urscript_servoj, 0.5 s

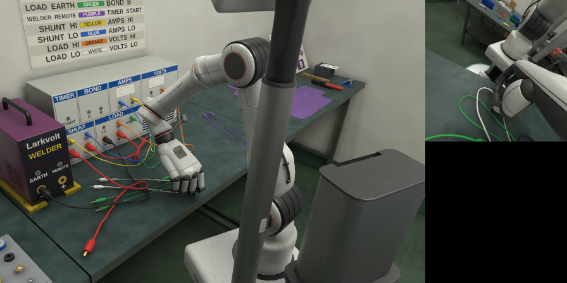R joints -20 15 116 -34 103 153, 381 85 7, 2 -7 -100, -95 -30 0, 0, tips 25 59 155, 28 75 157, 9 63 90, -14 59 80, -31 59 73. Torso joints 410. Base. Camera -440 486 717, 75 -44 -49, -47 -88 8
servoj([-0.3557, 0.2666, 2.0318, -0.5876, 1.7960, 2.6658])
rq_move(255)
set_thumb([0.025, 0.059, 0.155])
set_index([0.028, 0.075, 0.157])
set_middle([0.009, 0.063, 0.090])
set_ring([-0.014, 0.059, 0.080])
set_little([-0.031, 0.059, 0.073])
set_torso([0.410])
set_base([0.000, 0.000, 0.0000])

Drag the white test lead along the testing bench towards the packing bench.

servoj([-0.3462, 0.1524, 1.9662, -0.8377, 2.0257, 2.3610])
set_thumb([0.027, 0.074, 0.146])
set_index([0.029, 0.060, 0.148])
set_middle([0.009, 0.064, 0.089])
set_ring([-0.015, 0.062, 0.079])
set_little([-0.030, 0.059, 0.072])
set_base([0.000, 0.000, 0.0001])
